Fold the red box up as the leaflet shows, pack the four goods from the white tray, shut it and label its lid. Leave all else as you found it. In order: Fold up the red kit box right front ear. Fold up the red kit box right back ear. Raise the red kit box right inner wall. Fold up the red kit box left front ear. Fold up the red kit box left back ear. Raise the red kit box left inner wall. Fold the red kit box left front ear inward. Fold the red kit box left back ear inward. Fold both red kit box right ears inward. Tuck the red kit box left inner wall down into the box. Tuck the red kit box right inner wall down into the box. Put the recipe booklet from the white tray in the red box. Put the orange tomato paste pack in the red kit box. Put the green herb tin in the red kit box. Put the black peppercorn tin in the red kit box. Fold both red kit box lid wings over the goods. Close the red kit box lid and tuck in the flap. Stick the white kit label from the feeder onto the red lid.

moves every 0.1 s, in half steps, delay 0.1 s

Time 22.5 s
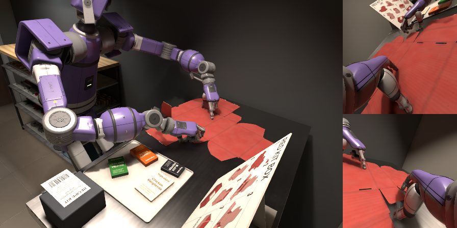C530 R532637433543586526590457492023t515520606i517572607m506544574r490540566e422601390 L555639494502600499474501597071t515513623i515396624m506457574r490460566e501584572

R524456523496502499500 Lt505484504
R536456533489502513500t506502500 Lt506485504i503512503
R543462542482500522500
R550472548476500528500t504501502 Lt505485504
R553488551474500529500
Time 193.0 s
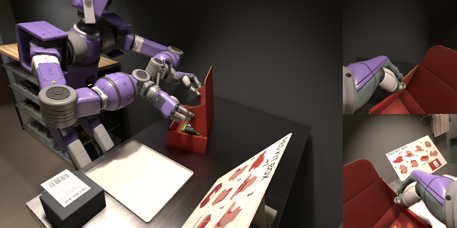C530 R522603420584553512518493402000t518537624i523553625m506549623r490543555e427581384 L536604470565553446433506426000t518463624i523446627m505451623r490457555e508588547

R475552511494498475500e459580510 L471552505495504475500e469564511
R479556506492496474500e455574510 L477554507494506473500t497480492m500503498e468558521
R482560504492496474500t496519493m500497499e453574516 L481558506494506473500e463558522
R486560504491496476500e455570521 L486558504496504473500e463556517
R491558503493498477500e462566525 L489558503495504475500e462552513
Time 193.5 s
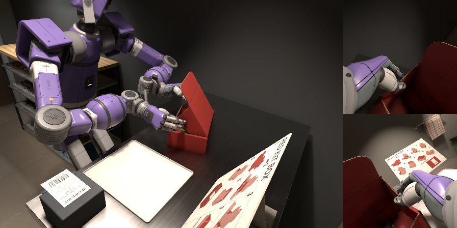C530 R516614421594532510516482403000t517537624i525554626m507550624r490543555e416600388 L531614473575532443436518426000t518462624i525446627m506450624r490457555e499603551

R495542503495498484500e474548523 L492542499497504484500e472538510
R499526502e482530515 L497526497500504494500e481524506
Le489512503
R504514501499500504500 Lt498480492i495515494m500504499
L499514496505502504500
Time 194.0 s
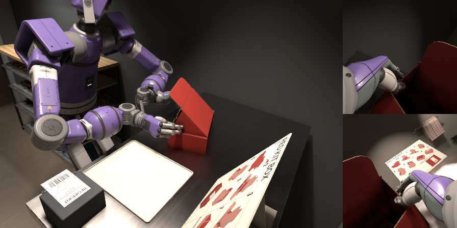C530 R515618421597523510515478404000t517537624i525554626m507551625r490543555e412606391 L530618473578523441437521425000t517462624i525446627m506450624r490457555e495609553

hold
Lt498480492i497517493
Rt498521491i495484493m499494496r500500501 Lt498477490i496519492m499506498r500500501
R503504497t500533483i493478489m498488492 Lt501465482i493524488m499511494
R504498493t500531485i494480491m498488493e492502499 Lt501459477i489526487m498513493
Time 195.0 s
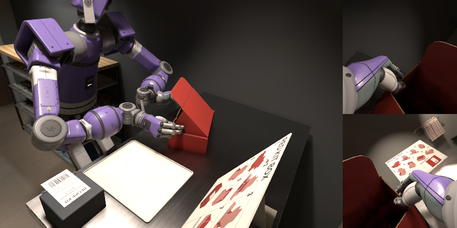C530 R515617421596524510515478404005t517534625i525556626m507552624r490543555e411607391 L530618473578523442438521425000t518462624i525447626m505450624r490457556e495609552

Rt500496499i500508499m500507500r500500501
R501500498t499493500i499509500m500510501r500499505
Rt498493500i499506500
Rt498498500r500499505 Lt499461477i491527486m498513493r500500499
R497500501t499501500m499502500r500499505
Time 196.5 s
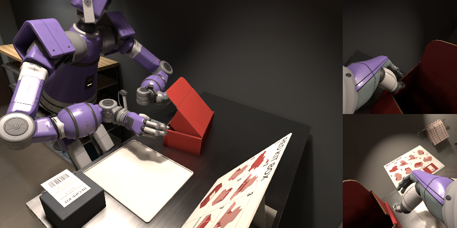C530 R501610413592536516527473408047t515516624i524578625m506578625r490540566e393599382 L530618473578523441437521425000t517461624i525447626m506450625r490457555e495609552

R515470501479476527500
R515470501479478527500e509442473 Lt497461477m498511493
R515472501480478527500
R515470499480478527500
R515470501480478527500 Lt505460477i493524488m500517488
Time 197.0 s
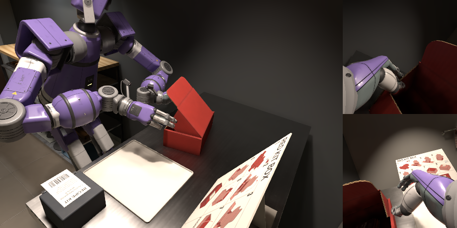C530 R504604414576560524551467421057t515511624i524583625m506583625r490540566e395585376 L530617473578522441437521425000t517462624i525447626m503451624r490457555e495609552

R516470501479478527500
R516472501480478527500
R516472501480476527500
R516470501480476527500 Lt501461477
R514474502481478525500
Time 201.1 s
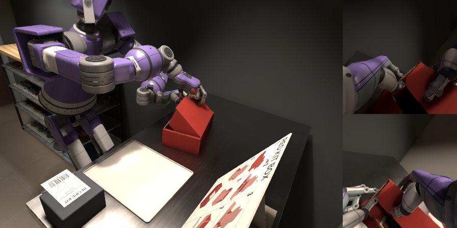C530 R529606457514599498598486486057t515509625i524582625m506581625r490540564e451560401 L530618473577523441437522425000t518461624i523447626m506451624r490457555e495609552

Rt500507500r500500498
Ri500497500r500501498
Rr500501498
Rt500505500i500498500r500501497 L503508503
Rt500503500i500499500m500501500 L506500506t500465481i496519491m499515490
Rt500502500r500500499 L508496507t499483493i499508497m499507496e496498511
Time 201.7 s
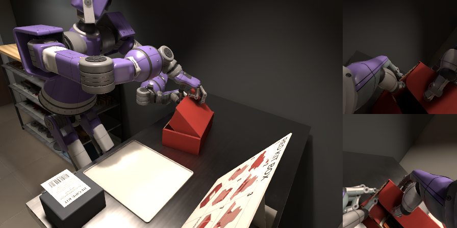C530 R529606457514599499598485486056t515510625i524582625m506580625r490542560e452560401 L530618473577524441437522426000t518461624i523447626m506451624r490457555e495609553

Rr500500501 Lt501500500i501500500m500499500
Rt498501500i500499501m500501500r500499502 Lt501501500i501499500
Rr500499503 Lt500501500i500498500m501497501
Lt500500499i500497500m500497500
Rt498506500i499495500m500498500 Lt500502499i500496500m500495500
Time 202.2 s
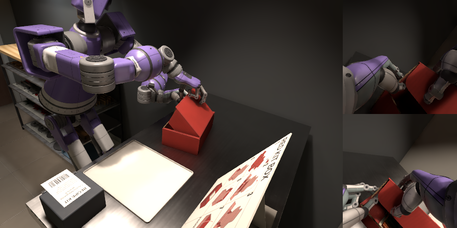C530 R529606458514599499598486486059t516509625i524584626m506582625r490541562e452560401 L531617474577525441436522426003t518465625i523445626m506449624r490457555e495609554

Rt498508500r500500499 Lt499508499i500490499m500489500r500502505
L500502500t498509500m501489501r500501506
Rm500498500 Lt498505500r500500507
Rt499506499 Lt498500501i500498500r500501506
Rr500501499 L485500508t499498500
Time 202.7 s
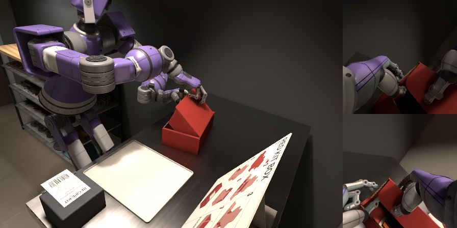C530 R529606458515599499598485486056t515511625i524583626m506581625r490541561e452560401 L531617474577525441436522426022t516473624i523435625m506437625r490458562e495609554

L465496518m500499500e478520516
Rt498505500i500496500r500501498 L454494525r500500501e467528523
Rt498503500i500497500m500499500 L455492529t500501500i500499500m500498500e465528529
R491512495497506495500t498502500i500498500m501500500 L476488549t500503500i500498500m500497500e462516551
R480520496496512486500t498501500m500501500 L500484571e459500581
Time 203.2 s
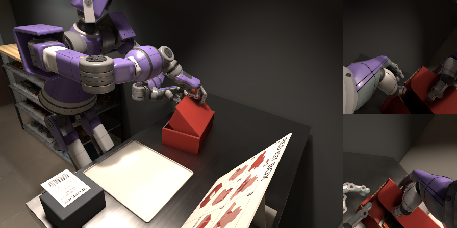C530 R529606458515599498598485486057t515510625i524583626m506581625r490542559e451561401 L521615479576526441436522426022t515472624i523435625m506435625r490460566e487614561

R474526496494516479500i500498500r500499502 L512484561e469490570
R476530496495514475500t499501500i500498500 L508492528
R478530497496510480500t500501500i500499500m500499500r500500501
R482526498496504486500t501500500i500501500m500501500r500501499 L501502498
R484520499499502502500t501500500i500502500m500501500
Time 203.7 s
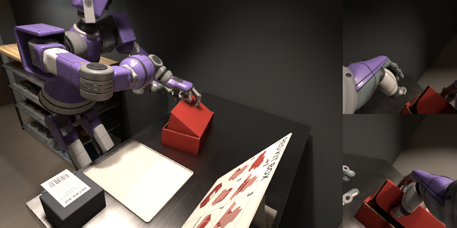C530 R525611457532594493591467476062t514507624i525585626m506584625r490541561e450567400 L523613489577525441436522426026t515474624i523433625m506433625r490460566e483612571

R485512499506500521500
R489506496508500534500t500501500i499500500m500499500
R491506497508500539500e506476506
R494512500509500537500m500497500
R493522502509500530500m500496500
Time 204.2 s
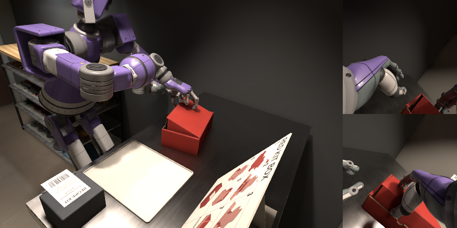C530 R521613458513599497596487475067t515507624i524588625m507589625r490542560e451564401 L523613489577525441436522426026t515474624i523433625m506433625r490460566e483612570

R495528503506500521500m500495500
R495530503i500499500m500494500
R496524501
Rm500496500
R498478499
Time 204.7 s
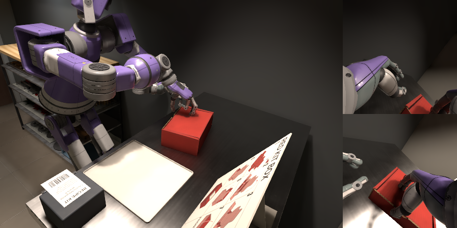C530 R520619458501600500597499475064t515507624i524587625m507585625r490542560e452566402 L523613489577525441436522426026t515474624i523433625m506433625r490460566e483612571

R498436499501500503500e501460498
R500426500m500502500r500499501
R500454500m500504500r500498504
R501484498r500499505
R503496499r500499504
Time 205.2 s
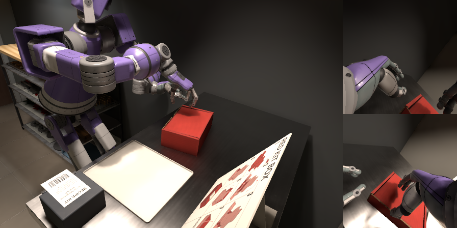C530 R519608458500600500597500475064t515507624i524587625m507585625r490541562e452559402 L523613489577525441436522426026t515474624i523433625m506433625r490460566e483612570

hold
Rr500500501
Rr500500501 L500500500
B495502494
B483508481
B469515464
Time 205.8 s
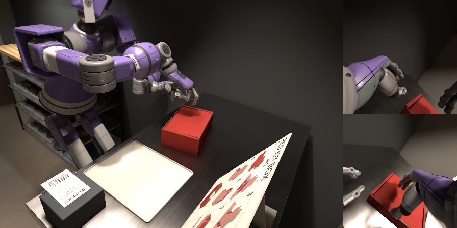C530 R519608458500600501597500474065t515507624i524587625m507586625r490540566e448559403 L522613488576526440435522427026t515474624i523433625m506433625r490460566e483612571

B456522449
B449526441
B448527439
B452525444
B463519456
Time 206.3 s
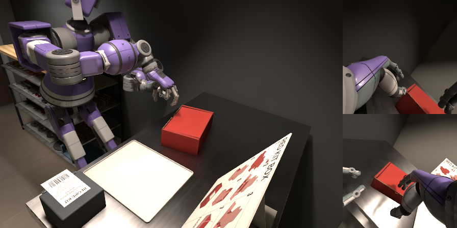C530 R494607459501600500590500457065t515507624i524587625m507586625r490540566e414559418 L503613488564525427423522440026t515474624i523433625m506433625r490460566e481612576

B477511473
hold
hold
hold
hold
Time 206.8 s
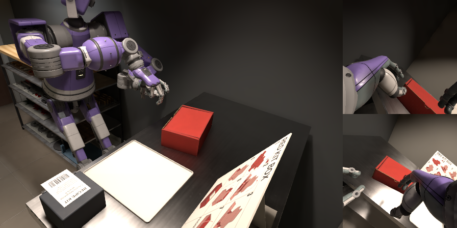C530 R486607459500600500587500451065t515507624i524587625m507586625r490540566e406559422 L497613488559525423419522445026t515474624i523433625m506433625r490460566e480612577

hold
hold
hold
hold
Re500510500
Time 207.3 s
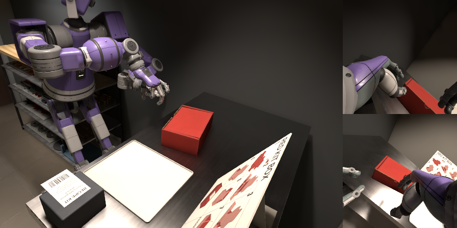C530 R486607460500600500587500451065t515507624i524587625m507586625r490540566e406559422 L497613488559525423419522445026t515474624i523433625m506433625r490460566e480612577

Re501540503
Re503568505
Re504582512
Re506582519
Re507578523
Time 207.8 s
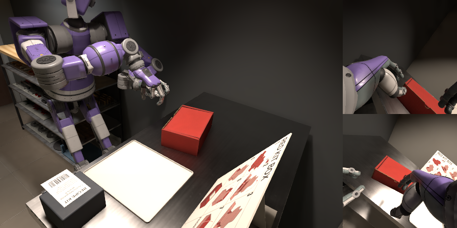C530 R486607460500600501587500451065t515507624i524587625m507586625r490540566e407575425 L497613488559525423419522445026t515474624i523433625m506433625r490460566e480612577

Re507578530
Rm500499500e507574536 Li500501500
R482502479498500493500t500506500i500494500m500494500e477564511 L509496497507506498500t500495500i500505500m500504500e501492511
R453508445495500484500t500512500i500489500m500488500 L524492491521516494500e508480526
R433510417494500475500t500512500i500488500m500488500 L534486486530522493500i500505500m500504500e521460532
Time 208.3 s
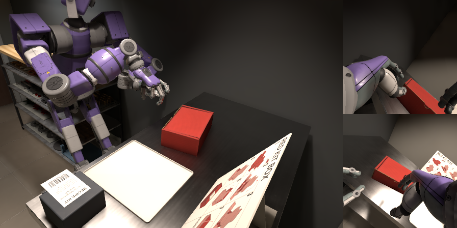C530 R484608457503600500587497451058t515510625i524583626m507583625r490540566e402592427 L499613488557528422418524448021t515472624i523436626m506435625r490460566e481611580

R426508410494500473500t500511500i500488500m500488500 L535484482532524492500t500497500i500505500m500504500
R428510411494500473500t500508500i500494500m500495500 L537484483532524492500t500497500m500504500
R428512411495500475500t500502500i500495500m500496500 L539486485532524492500t500497500m500504500
R426512410495500475500t500503500 L539484485532524492500t500499500i500501500m500501500
R426510410494502473500t500507498i499495499m499495499r500500499 L537484483532524492500t500491497i499505498m500504498r500500499
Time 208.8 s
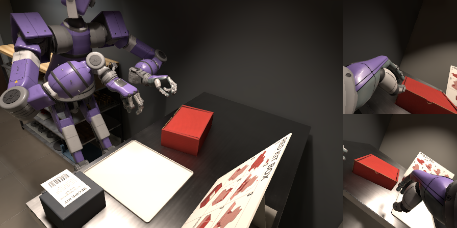C530 R467610434526596495584475452032t515523625i524569626m507569625r490540566e366597417 L508610484543546423412542476010t515467624i523442626m506441625r490460566e488597586

R426510410494502473500t500502500i500499500m499500500r500500501e345478497 L537486483532524492500t500498500i501500500m500501500r500500501
R428510411494500473500i500501500m500501500e355462507 L537486483532524492500t500496499i500502499m500502499r500500499
R429512409494500473500r500500501e362452516 L539486483532524492500t501490497i499505498m499505498r500500497
R427512409494500473500 L540486482532524492500t500502501i500498501m500499501r500500501
R427512409495500471500 L538486481532526492500t500499500i500499500m500500501r500500501
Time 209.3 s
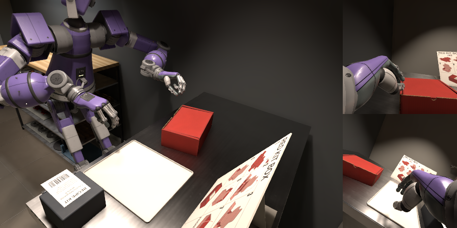C530 R449612411548587490575453453029t515525625i524568625m506569625r490540567e330588419 L517607479532565431414550508000t516458622i523447624m506446623r490460564e492585589

R428512411495500471500 L536486480532526492500t499507502i501496501m500496502r500500502
R433510417494500473500 L535486482532524492500
R436510420495500475500 L535486482532522492500
R435514417495500475500 L535488482530522491500
R431516414495500475500 L535488482530522493500
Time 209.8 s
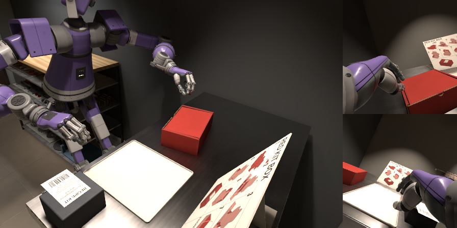C530 R432614389567573487562435456029t515525625i524569625m506569625r490540567e314585427 L526604475524581446423549540008t515465624i524442625m506442625r490460566e495578587

R427516409494502473500 L536486480532524492500
R427514409494502473500 L536486480532524492500
R431516410495502471500 L534488480532524492500
R433516410495500471500 L536486480532524492500e518466458
R463522439495500475500 L529488482528520492500
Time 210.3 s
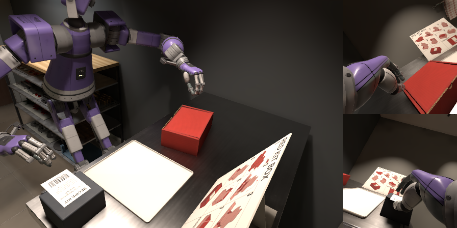C530 R415617366582554483544420459029t515525625i524569625m506569625r490540567e316601435 L535602471520592465437539567008t515465624i524442625m506442625r490460566e500571578

R520528492496500486500
R553528526 L504500499
R542516526 L501502503500500500500
R519506513500502500500
L498500499
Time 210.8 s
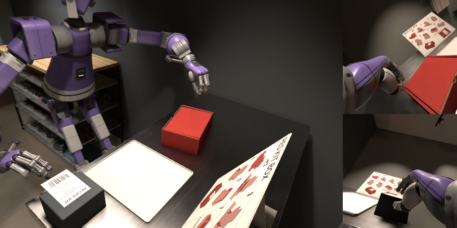C530 R419622364587546482537416461029t515525625i524569625m506569625r490540567e323609436 L538601470521594473443534575008t515465624i524442625m506442625r490460566e501569575

R500502500
hold
hold
R514500490t500503500i500499500m500499500r500500499
R528500478t500508498i500497499m500497499r500500498
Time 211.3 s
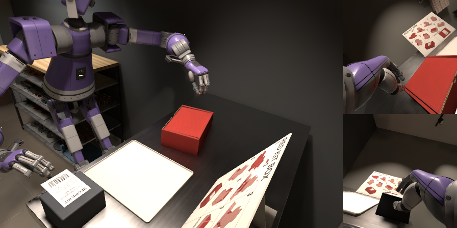C530 R420622364587546482537416461028t515525625i524568625m506569625r490540566e324609436 L538601470521594473443534575008t515465624i524442625m506442625r490460566e501569575

R537500472t500502500i500499500m499500500r500500499
R533500475t500505499i500498500m500498500
R522500484t500498501i500500501m500499501r500500501
Rt500502500i500499500m500499500
Rt500497500
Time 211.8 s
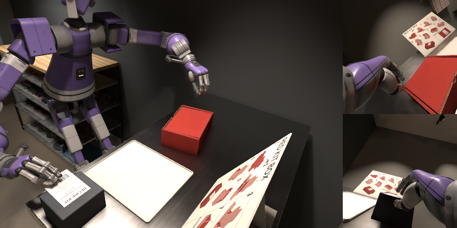C530 R427622359587546482537416461022t515530624i524566626m506566625r490540566e331609432 L538601470521594473443534575008t515465624i524442625m506442625r490460566e501569575

Rt500501500i500497500m500497500
Rt500503500i500495500m500496500
Ri500495500m500496500
Rt500504500i500495500m500495500
Rt499503500i500495500m500496500
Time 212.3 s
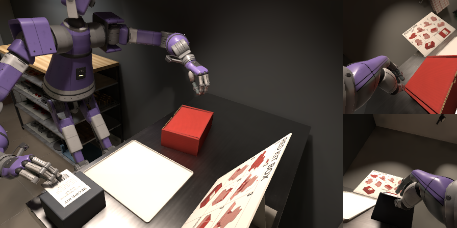C530 R427622359587546482537416461013t516533624i524560625m506561625r490540566e331609432 L538601470521594473443534575008t515465624i524442625m506442625r490460566e501569575

Rt499503500i500495500m500495500
Rt500503500i500494500m500495500
Rt500504500i500494500m501500500
Ri500495500m500501500
Rt500504500
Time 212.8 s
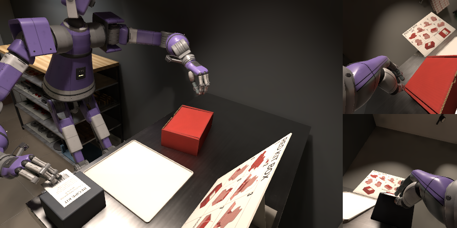C530 R426622359587546482537416461003t515537624i524553626m507559626r490540566e331609432 L538601470521594473443534575008t515465624i524442625m506442625r490460566e501569575

Rt500500499m500498499
Rt501506498i499496498m500495498r500500499
Rt501510496i498493497m500493497r500500497
Rt501513496i498492497m499493497
Rr500500497
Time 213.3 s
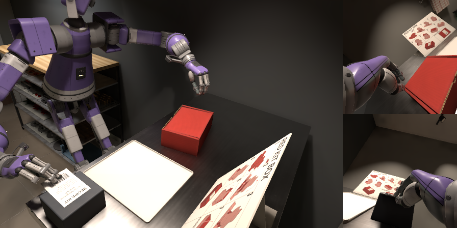C530 R427622359587546482536415461000t515540623i524552626m507557625r490540564e331609432 L538601470521594473443534575008t515465624i524442625m506442625r490460566e501569575

R503494499m499493497r500500497
R503484497i497492496
R506468496r500500497
R508456494t501511496i497491496
R511444491m500497499r500501497
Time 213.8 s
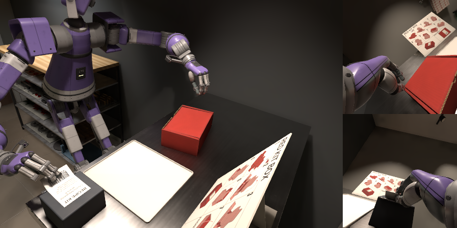C530 R428616358587546482537416461000t515541623i524551625m506554624r490540559e330607430 L538601470521594473443534575008t515465624i524442625m506442625r490460566e501569575

R516438489t501508497i498492497m500499500
R521426488t501506498i499494498r500501498
R525426494r500501498
R540440513500498500500r500501499
R555462537500496500500r500502499
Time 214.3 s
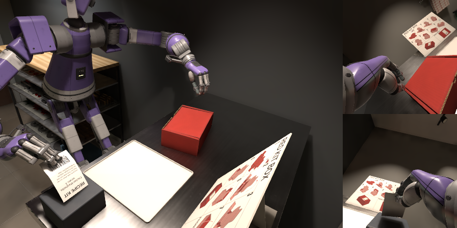C530 R434600357587546482537416461000t515541623i524550625m506555625r490542556e330598424 L538601470521594473443534575008t515465624i524442625m506442625r490460566e501569575

R564482555500494500500
R566492562500494500500
R569498567500494500500
R569498565
R569498565500496500500
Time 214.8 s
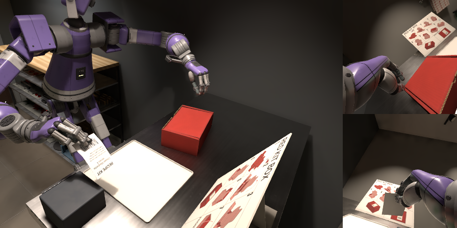C530 R451597373587547486539416462000t515541623i524550625m506555625r490544555e335601423 L538601470521594473443534575008t515465624i524442625m506442625r490460566e501569575

R569498567500494500500
R567498566500494500500
R569498567500494500500
R567498564500494500500
R569498567500494500500
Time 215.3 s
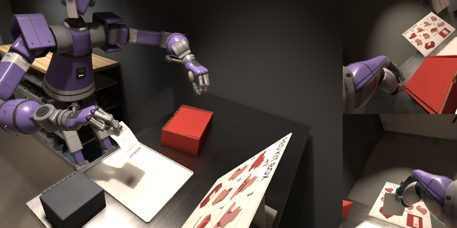C530 R469597390588547490541416464000t515541623i524550625m506555625r490544555e346605423 L538601470521594473443534575008t515465624i524442625m506442625r490460566e501569575

R569498567500494500500e552514500
R570498567498494499500e556512502
R567498564500494500500e558512504
R567498564500494500500e561512507
R569498567500494500500e564512511
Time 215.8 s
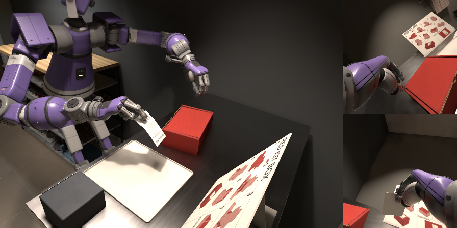C530 R486596407588546495542416467000t515541623i524550625m506555625r490544555e361609424 L538601470521594473443534575008t515465624i524442625m506442625r490460566e501569575

R569498567500496500500e565510513
R570498567500496500500e568510516
R569498567500494500500
R569498567500494500500
R567498564500494500500
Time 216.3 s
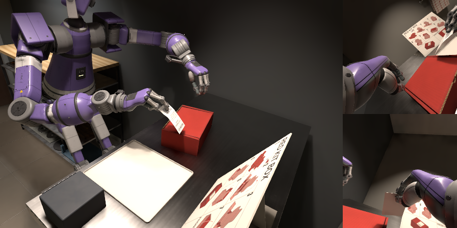C530 R504596424589546499544416469000t515541623i524550625m506555625r490544555e378611428 L538601470521594473443534575008t515465624i524442625m506442625r490460566e501569575

R569498567
R566500562500496500500
R558512542500496500500
R546522521
R528520509500498500500
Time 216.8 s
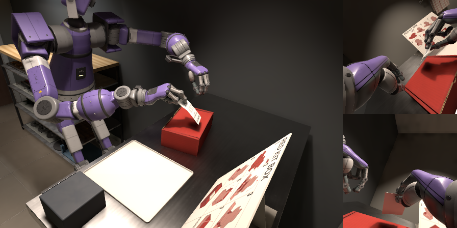C530 R519598437589546502545416470000t515541623i524550625m506555625r490544556e393613438 L538601470521594473443534575008t515465624i524442625m506442625r490460566e501569575

R513510504
hold
hold
hold
hold
R499506504508508496500e503518524
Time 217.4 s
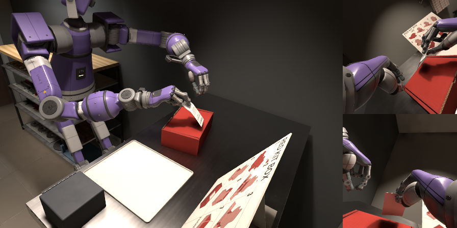C530 R521599438589546503545416471000t515541623i524550625m506555625r490544556e395613439 L538601470521594473443534575008t515465624i524442625m506442625r490460566e501569575

R500512506515516494500
R501514511516520495500t501507498i497494498
R499512508516520495500
R499508504509514497500
R499504502505508497500
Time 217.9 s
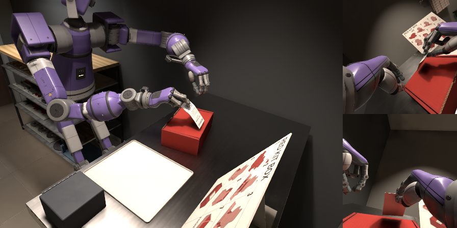C530 R521602439590543496537418455000t514541624i523550625m506555625r490544556e397621452 L538601470521594473443534575008t515465624i524442625m506442625r490460566e501569575

hold
hold
hold
Rt501507498
R500502500
R499514504
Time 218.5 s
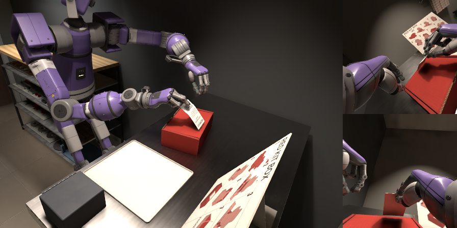C530 R521602439590542494535419454000t514541624i523550625m506555625r490544556e397622454 L538601470521594473443534575008t515465624i524442625m506442625r490460566e501569575

R496526507 L500502494502502501500
R491532510 L499510460506512502500
R485530508 L499516420511522506500
R481532506 L499522394515526507500
R481532506 L499520394515526507500
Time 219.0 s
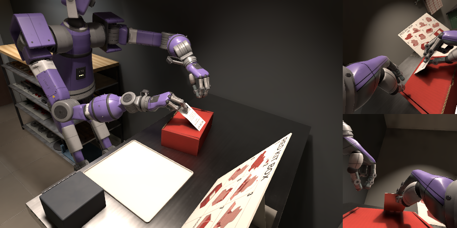C530 R519608441590543494535419454000t514541624i523550625m506555625r490544556e394626459 L538603459515596476450529582008t515465624i524442625m506442625r490460566e503570561

R482534509 L497522394515528507500
R485530508 L498522398513528506500
R491520503 L497534413511522506500
L497542432509518503500
L500534460
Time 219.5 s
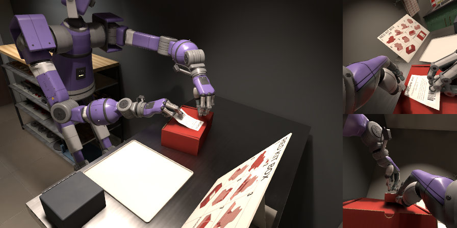C530 R515615442590542494535419454000t514541624i523550625m506555625r490544556e391630464 L536610435505599485468515594008t515465624i524442625m506442625r490460566e499571531

L500518481502504501500
hold
L500502500
hold
hold
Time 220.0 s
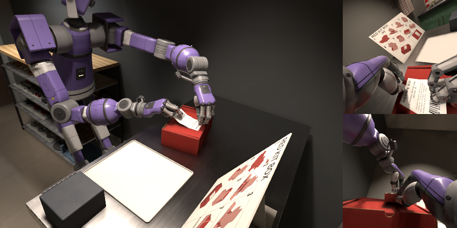C530 R515615442590542495535419454000t514541624i523550625m506555625r490544556e391630464 L536614431504599487471514595008t515465624i524442625m506442625r490460566e497571527

L500514500
L500528500
L497534501
L495524503
L490520505
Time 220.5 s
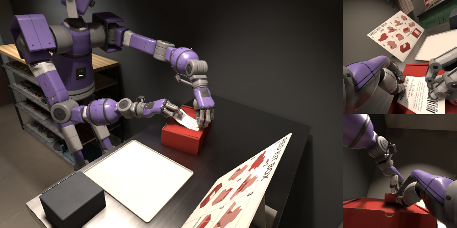C530 R515615442590542494535419454000t514541624i523550625m506555625r490544556e391629464 L536617431504599486471514595007t514464624i524442625m506442625r490460566e497574528

L485520506
L484518505t503504502e507502517
Rt501505498i500496498m500499499 L484516505
Rt500502500i500499500m500499500 L486516504t507508504
Rt500499500i500501500m500501500 Lt507511504
